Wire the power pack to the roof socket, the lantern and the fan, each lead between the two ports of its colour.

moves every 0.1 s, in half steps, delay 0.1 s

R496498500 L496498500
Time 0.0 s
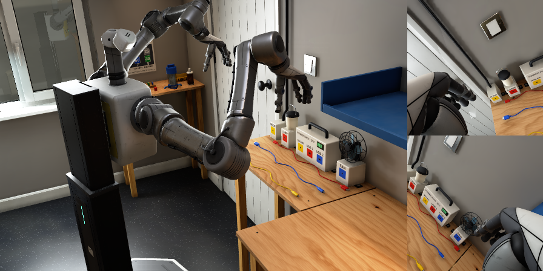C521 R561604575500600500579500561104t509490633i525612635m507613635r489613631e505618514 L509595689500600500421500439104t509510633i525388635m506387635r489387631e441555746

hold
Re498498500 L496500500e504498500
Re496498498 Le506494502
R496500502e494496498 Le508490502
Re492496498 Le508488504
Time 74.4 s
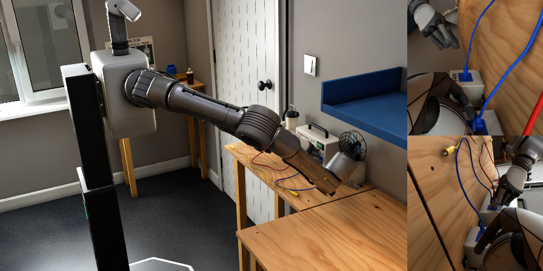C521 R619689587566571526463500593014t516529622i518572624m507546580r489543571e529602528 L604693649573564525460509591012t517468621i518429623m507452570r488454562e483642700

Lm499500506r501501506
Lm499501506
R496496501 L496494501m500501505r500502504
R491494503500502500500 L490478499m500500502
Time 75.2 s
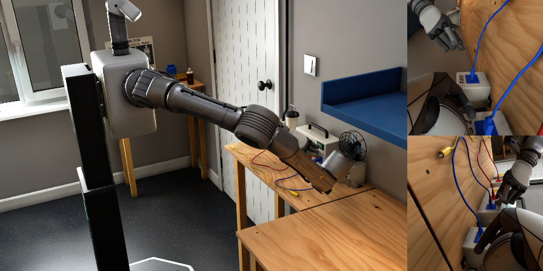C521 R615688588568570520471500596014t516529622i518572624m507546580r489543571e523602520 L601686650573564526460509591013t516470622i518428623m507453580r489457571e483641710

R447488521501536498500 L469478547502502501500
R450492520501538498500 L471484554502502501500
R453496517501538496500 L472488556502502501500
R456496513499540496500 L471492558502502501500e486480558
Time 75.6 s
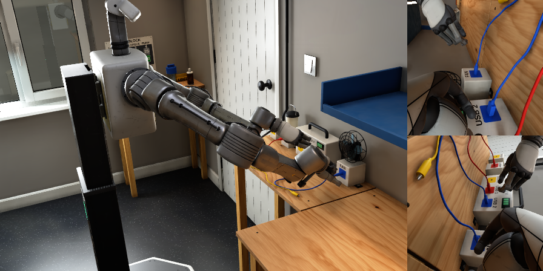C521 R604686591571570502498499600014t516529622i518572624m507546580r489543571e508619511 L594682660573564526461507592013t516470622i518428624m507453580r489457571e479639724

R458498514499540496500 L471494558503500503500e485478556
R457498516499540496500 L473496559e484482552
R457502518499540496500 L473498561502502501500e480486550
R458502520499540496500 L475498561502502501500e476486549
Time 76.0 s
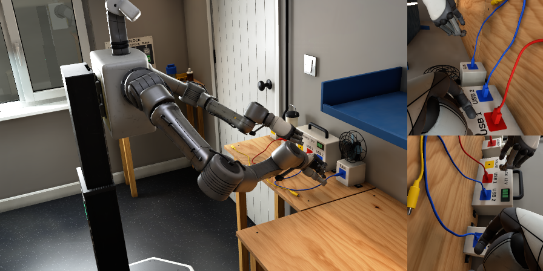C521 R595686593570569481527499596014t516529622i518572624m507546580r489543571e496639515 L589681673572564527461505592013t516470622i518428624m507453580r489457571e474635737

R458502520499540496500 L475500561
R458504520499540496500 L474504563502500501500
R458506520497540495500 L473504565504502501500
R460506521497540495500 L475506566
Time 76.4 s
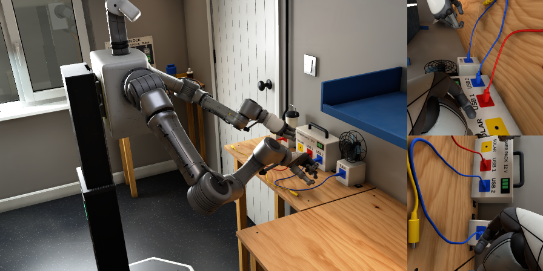C521 R587687595563567461554499584014t516529622i518572624m507546580r489543571e489655525 L583682686572564527462504593013t516470622i518428624m507453580r489457571e468633747

R460508521497538497500 L478506564502500501500
R459512523497538497500 L477512566502500501500
R461516523497538497500 L479514567503502503500
R464520522499534497500 L483520562
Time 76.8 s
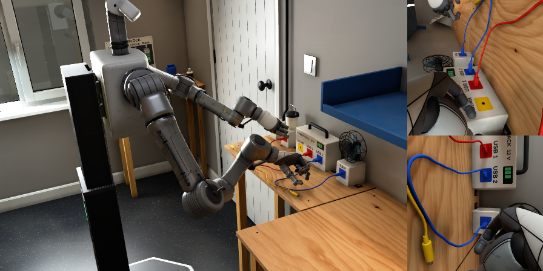C521 R578689597550566444575498566014t516529622i518572624m507546580r489543571e484666540 L579684700572564527463502593013t516470622i518428624m507453580r489457571e462630755

R469522520499526497500 L489524555
R477520514498516499500 L496530539
R487516507498506499500e502504515 L504528522
R497510503 L504528508
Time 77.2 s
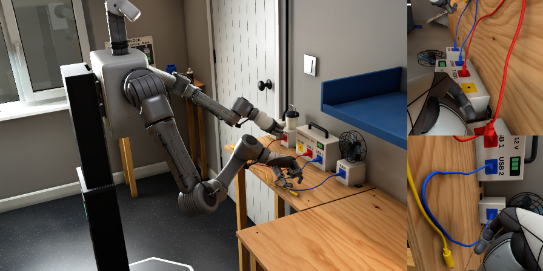C521 R572693600541565436585498552014t516529622i518572624m507546580r489543571e482670547 L577690710572564527464501593013t516470622i518428623m507453580r489457571e459631756

L504524501
hold
L497502501
hold
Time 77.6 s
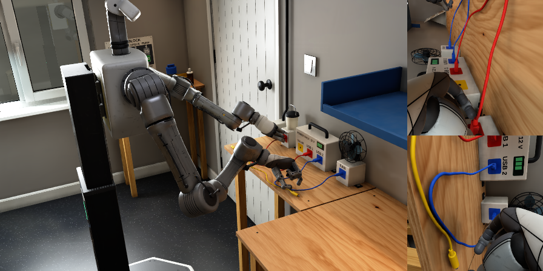C521 R572694600541564435585498552014t516529622i518572624m507546580r489543571e482670547 L578694711571564527464501593013t516470622i518428623m507453580r489457571e459633755

R498498499 L498498499
hold
hold
L499498497
R501500498 L501498498
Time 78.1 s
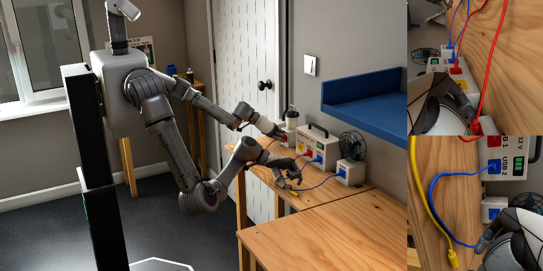C521 R572694600541564436585498552014t516529622i518572624m507546580r489543571e482670547 L578694711571564527464501593013t516470622i518428623m507453580r489457571e459633755

hold
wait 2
Lt500497500i500503500
Lt501495500i501505500
hold
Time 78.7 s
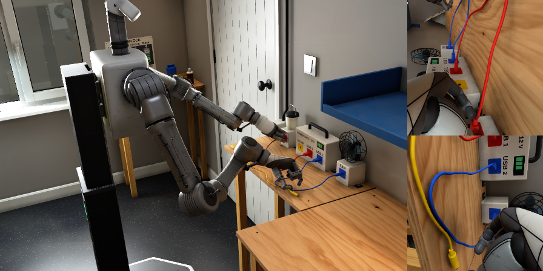C521 R572695600541564436585498552014t516529622i518572624m507546580r489543571e482670547 L579694711571564527464501593010t517467622i518430624m507453580r489457571e459633754

Lt501495500i501505500
Lt501496500i500505500
Lt501496500i500505500
Lt500501500i500501500
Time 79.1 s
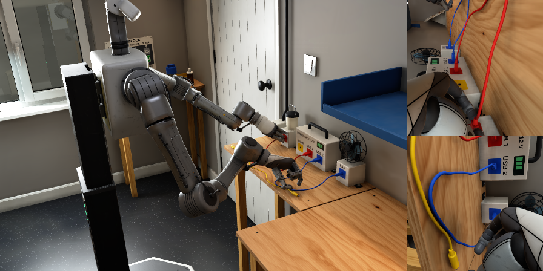C521 R572695600541564436585498552014t516529622i518572624m507546580r489543571e482670547 L579694711571564527464501593003t517463622i519435624m507453580r489457571e459633754

Lt501487495i502513493m500500498r500500498
R498498499 Lt503474488i505525484m500500496r500500497
Lt505465481i508532476r500500497
Lt504466481i507530477m500500497r500500497
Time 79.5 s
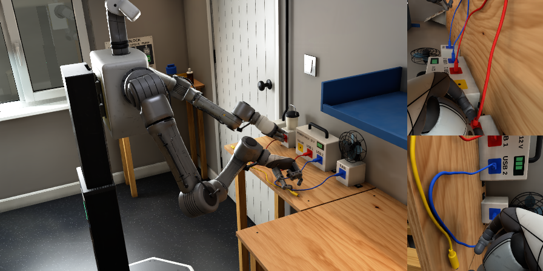C521 R572695600541564436585498553014t516529622i518572624m507546580r489543571e482670547 L579694711571564528463501593000t518462622i519437623m507453577r489457569e459633754

Lt504465480i507531477m500500497r500500497
Lt504465480m500500497r500500497
L497496497t504465480m500500497r500499497
Lt504465480m500500497r500499497
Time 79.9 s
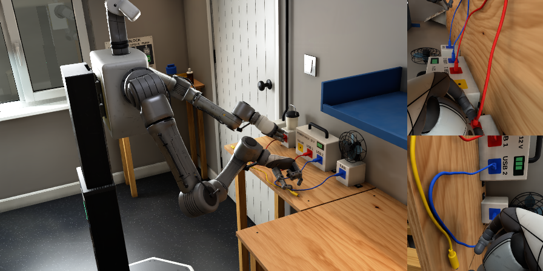C521 R572695600541564436585498553014t516529622i518572624m507546580r489543571e482670547 L579694711571564528463501593000t518461622i519437623m507453573r489456565e459633754

L495498494t504465480i507532476m500500497r500499497
L497498495t504465480m500500497r500499497
L501498496t504465480m500499497
L503498497t504465480r500499499
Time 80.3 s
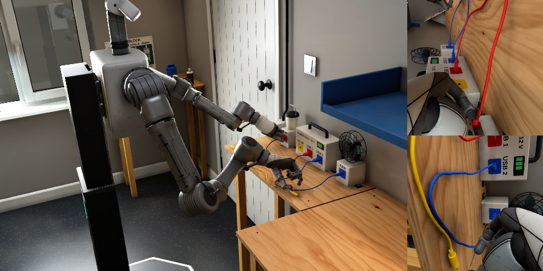C521 R572695600541564436585498553014t516529622i518572624m507546580r489543571e482670547 L579694711571564528463501593000t518461622i519437623m507452569r489455561e459633754

L506498500t504465480r500498499
L510498501t504465480
L514498502t504465480
L514498502t504465480i507532477
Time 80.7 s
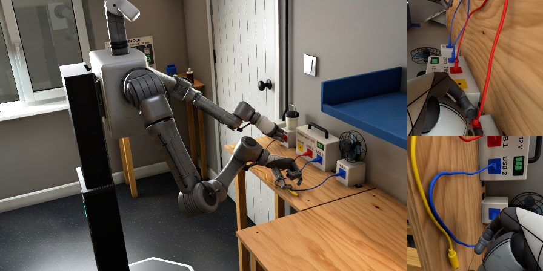C521 R572694600541564436585498552014t516529622i518572624m507546580r489543571e482670547 L579694711571565527463501593001t518461622i519437623m507452568r489453560e460633754

L516498503t505465480
Lt505465480
L515498505t504465481
Lt504465481
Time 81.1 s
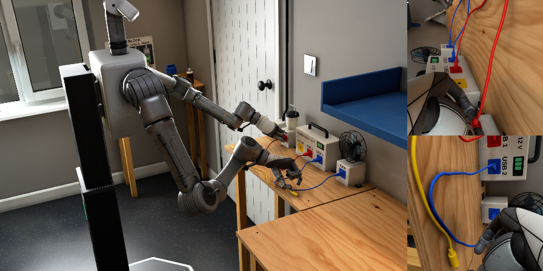C521 R572694600541564436585498552014t516529622i518572624m507546580r489543571e482670547 L580694711571565527463501593001t518461621i519437623m507452568r489453560e460633753

Lt504465481i507532477
Lt504465481
L514498502t504465481
L508498500t504465481
L503496499t505465481
L499496497t504465481
L497496497t504465481
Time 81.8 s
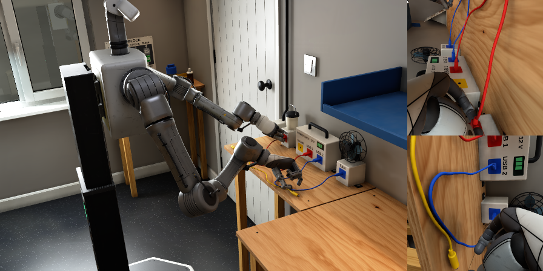C521 R572695600541564435585498552014t516529622i518572624m507546580r489543571e483670547 L579694711571564528463501593001t518461622i519437623m507452568r489453560e460633754

L497496495t504465480
L497496495t504465480i507532476
Lt504465480
Lt504465480
Lt502481492i503518490
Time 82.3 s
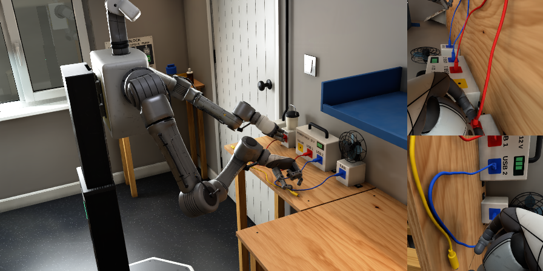C521 R572695600541564436585498552014t516529622i518572624m507546580r489543571e482670547 L579694711571564528463501593001t518461622i519437623m507452568r489453560e460633754

Lt500500499i500501500
Lt500501500i499499500
hold
Lt500500499i500499500
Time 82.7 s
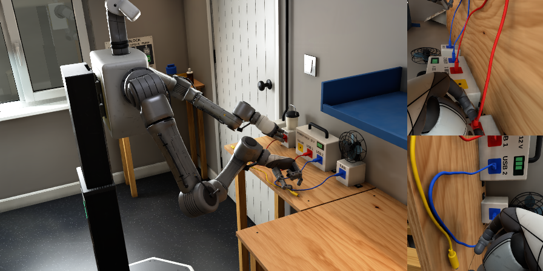C521 R572695600541564436585498552014t516529622i518572624m507546580r489543571e482670547 L579694711571564527463501593004t517464622i519436623m507452568r489453560e460633754

R498498499 Lt500500499i500499500
Lt499504500i499495500m500500501
Lt499507500i499493500m500501506r500502505
Lm500502508
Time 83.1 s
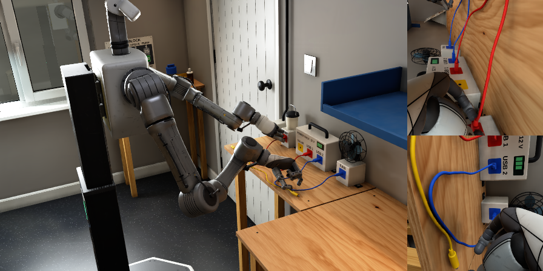C521 R572695600541564436585498552014t516529622i518572624m507546580r489543571e482670547 L579694711571564527464501593010t517468622i518431623m507452570r489454561e460633754

Lt499503500m500501508r500501506
Lm500500505r500501506
Lm500499503r500501505
L494490498m500500502r500501504
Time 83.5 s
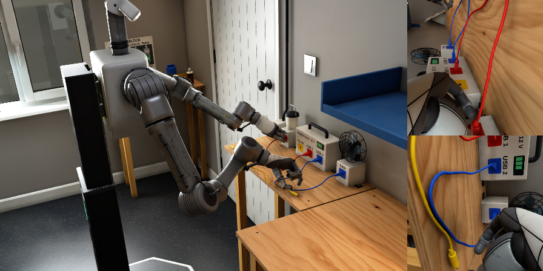C521 R572695600541564436585498552014t516529622i518572624m507546580r489543571e482670547 L579694711571564527464501593014t516471622i518428623m507453579r489456569e460633754

L485472495r500501502
L470462497501496498500m500500501
L452462500501490498500
L444472499500482500500
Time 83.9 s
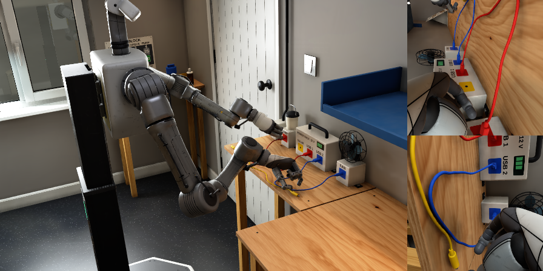C521 R572695600541564436585498552014t516529622i518572624m507546580r489543571e482670547 L573687710571564530461501592014t516471622i518428623m507453580r489457571e455632759

L444482499500470500500
L451492501500464500500
L455494503500462500500
L458496501500460500500e479546474
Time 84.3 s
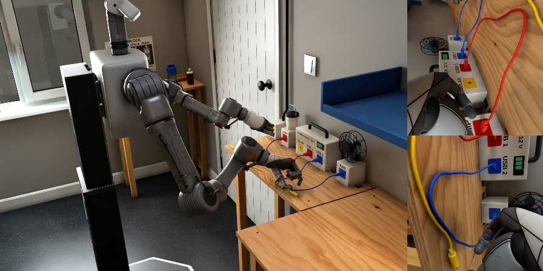C521 R572695600541564436585498552014t516529622i518572624m507546580r489543571e482670547 L562685711562564545440501580014t516471622i518428623m507453580r489457571e446642757

L458498501501460498500
L460498502503460499500
L462500501502462501500
L462502501500462500500
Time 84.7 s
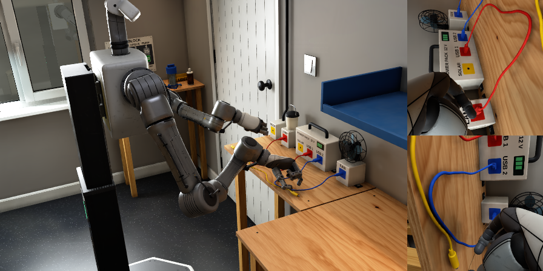C521 R572695600541564436585498552014t516529622i518572624m507546580r489543571e482670547 L553685712547564561420501560014t516471622i518428623m507453580r489457571e442651751

L461504503501460498500
L464504501503460499500
L464504501502460501500
L464504501502460501500e508526454
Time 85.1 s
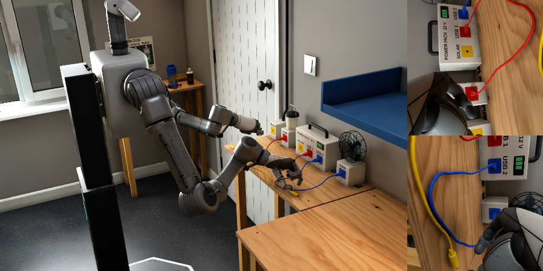C521 R572695600541564436585498552014t516529622i518572624m507546580r489543571e482670547 L545686714528564571406502535014t516471622i518428623m507453580r489457571e441659742

L466506502502462501500
L466506502500462500500
L465508504500460500500
L465508504502460501500
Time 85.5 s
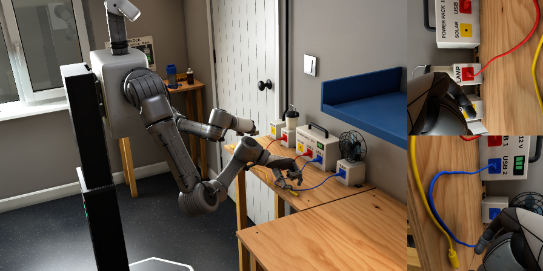C521 R572695600541564436585498552014t516529622i518572624m507546580r489543571e482670547 L537687715507565576400502507014t516471622i518428623m507453580r489457571e441664732

L466508502502462501500
L466510502502462501500
L465512504502460501500
L467514504500462500500
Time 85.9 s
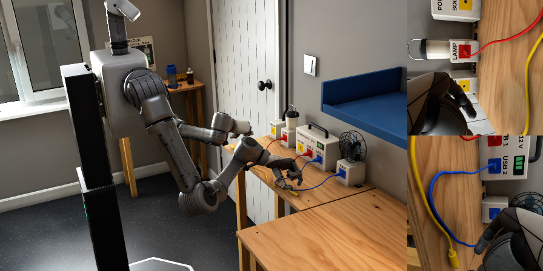C521 R572695600541564436585498552014t516529622i518572624m507546580r489543571e482670547 L529689716485564575402502479014t516471622i518428623m507453580r489457571e442668723

L469516505500466500500e499518451
L472520504502474501500e491520455
L476522503502486501500
L485518502
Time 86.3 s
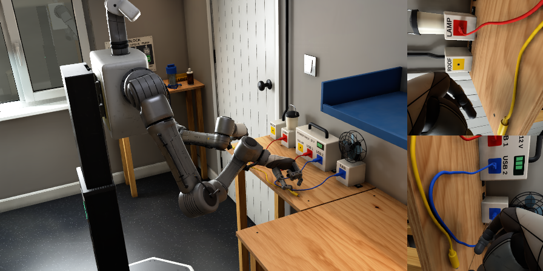C521 R572695600541564436585498552014t516529622i518572624m507546580r489543571e482670547 L523693716471564571408502461014t516471622i518428623m507453580r489457571e440672715

L493510502
hold
hold
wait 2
L497498501
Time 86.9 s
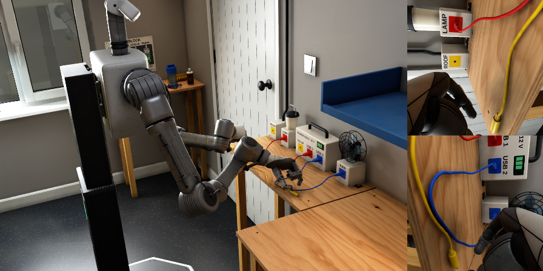C521 R572695600541564436585498552014t516529622i518572624m507546580r489543571e482670547 L522695716471564571408502461014t516471622i518428623m507453580r489457571e440672715

R497496501 L497498503
hold
R497498501
hold
R497498501
R497500501 L497502501
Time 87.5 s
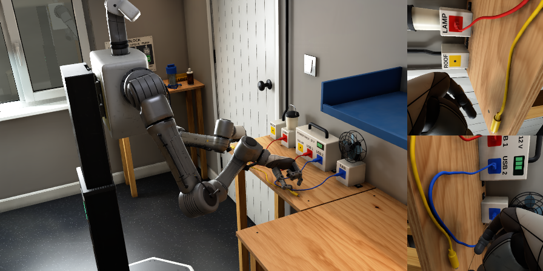C521 R572695600541564436585498552014t516529622i518572624m507546580r489543571e482670547 L522695717471564571408502461014t516471622i518428623m507453580r489457571e439672715

R497514501500498500500 L497514501
R496528499 L498528499498500499500
R496532499 L498532499
R498528499 L497528501
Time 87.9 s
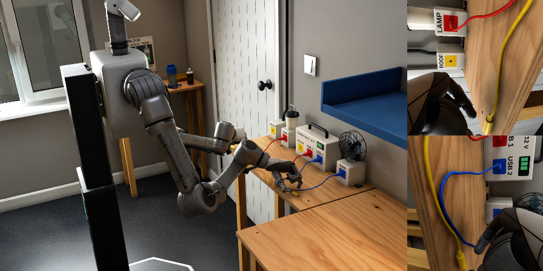C521 R572700600542564436585498553014t516529622i518572624m507546580r489543571e481671547 L522700717471564571408502461014t516471622i518428623m507453580r489457571e438673714

R497520501 L497522501
R497514501 L498516499
hold
R498502499i500499500 L497504501t500499500
